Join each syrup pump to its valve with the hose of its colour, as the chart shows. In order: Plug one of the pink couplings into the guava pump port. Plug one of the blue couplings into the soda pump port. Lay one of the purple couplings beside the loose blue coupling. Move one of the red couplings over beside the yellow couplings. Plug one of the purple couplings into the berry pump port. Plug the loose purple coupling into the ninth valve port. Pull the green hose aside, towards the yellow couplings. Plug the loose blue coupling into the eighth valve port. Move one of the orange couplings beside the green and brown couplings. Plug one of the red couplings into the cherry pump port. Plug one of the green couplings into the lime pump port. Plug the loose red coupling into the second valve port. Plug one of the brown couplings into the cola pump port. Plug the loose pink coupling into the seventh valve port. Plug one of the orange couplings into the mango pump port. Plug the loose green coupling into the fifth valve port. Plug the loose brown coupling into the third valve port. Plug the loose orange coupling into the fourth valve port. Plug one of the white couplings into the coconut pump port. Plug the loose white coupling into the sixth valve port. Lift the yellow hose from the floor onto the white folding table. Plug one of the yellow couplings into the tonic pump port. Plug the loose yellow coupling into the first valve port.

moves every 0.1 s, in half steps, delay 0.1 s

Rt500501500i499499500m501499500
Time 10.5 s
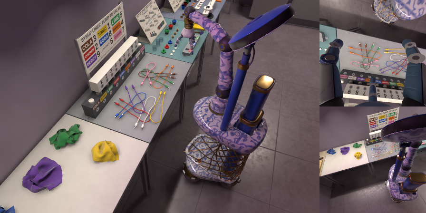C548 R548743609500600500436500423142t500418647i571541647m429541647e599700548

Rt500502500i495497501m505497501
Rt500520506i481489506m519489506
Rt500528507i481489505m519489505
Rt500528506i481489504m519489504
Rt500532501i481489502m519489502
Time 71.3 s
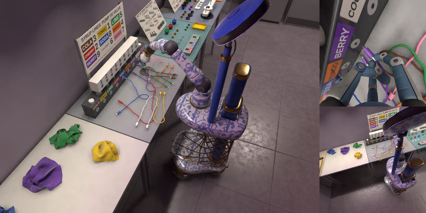C548 R457819654455587519581549467018t500528600i511506646m491505647e519726578

hold
R497498500
R492498500499494499500
R487498502499488499500
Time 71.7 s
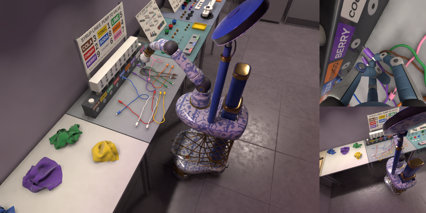C548 R456819654454587519581549467018t500528601i511506646m491505647e519726578

R486500503499486499500
R487498502500490497500
R489498500499494499500
R489498503
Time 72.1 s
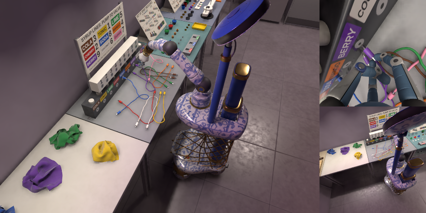C548 R453819654455588514584547474018t500528600i511506646m491505647e517728581

R489500506
R488500508
R490498505
R495498506
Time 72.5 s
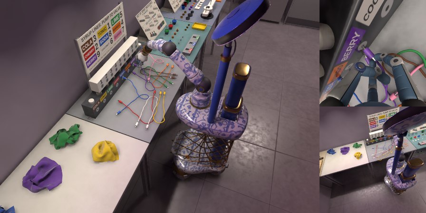C548 R451819655455588513584547474019t500528601i510507646m490506647e516730582

R492498506
R489498509
R483496509
R481496509
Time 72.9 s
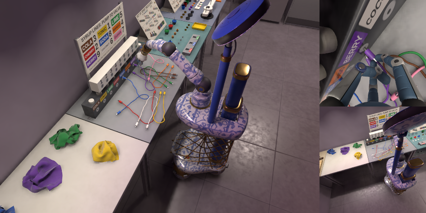C548 R449818656455588513584547474021t500528600i510510646m490508647e515732583

R478496509
R476496508
R475496507t500500501
R476498508501500501500t500500502i495490496m509491495
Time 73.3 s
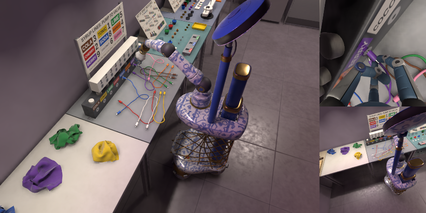C548 R447817657455588513584547473026t500528601i509515646m490513648e514734584

R478498506i494489496m509491495
R483498503i494490496
R485494502i494489496
R486494503m508489495
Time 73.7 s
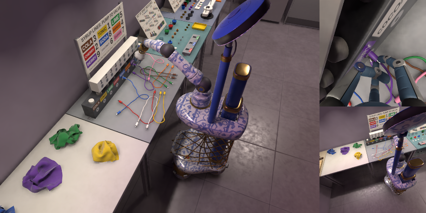C548 R446817658456589513585546473029t500528602i510518647m490516648e513735584

R487492502
R489494500
R500500497e497496492
R512510492e502490489
